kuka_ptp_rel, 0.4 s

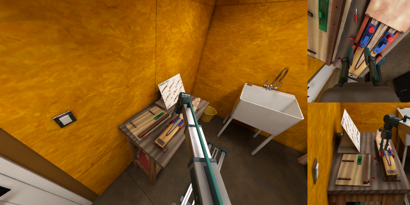R joints -38 95 146 146 11 -95 15, 613 496 125, -12 16 -98, 40 -90 -19, 30. Torso joints 646. Base. Camera 20 226 788, 60 51 -62, 65 -76 0

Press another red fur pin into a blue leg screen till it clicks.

PTP_REL {A1 0.34, A2 -0.07, A3 -0.3, A4 -0.3, A5 1.18, A6 -0.02, A7 -2.36}
